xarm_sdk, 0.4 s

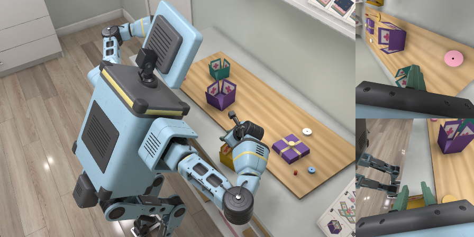R 347 -230 120, -2 72 -70, 97 18 16, 32. L 517 290 153, 12 -63 -77, -12 76 -64, 0. Base. Camera -309 -1058 1267, 33 63 -70, 84 -54 -8
right.set_servo_cartesian([347.1, -229.5, 120.1, 166.9, -44.2, 109.8])
right.set_gripper_position(244)
left.set_servo_cartesian([517.0, 289.9, 153.3, -140.0, 0.8, -170.1])
left.set_gripper_position(0)
base.move(0.0, 0.0, 0.0)

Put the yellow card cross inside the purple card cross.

right.set_servo_cartesian([306.2, -314.7, 116.8, 168.3, -44.7, 108.9])
left.set_servo_cartesian([517.1, 289.2, 153.5, -140.1, 0.8, -170.1])
base.move(0.1, 0.1, 0.0)
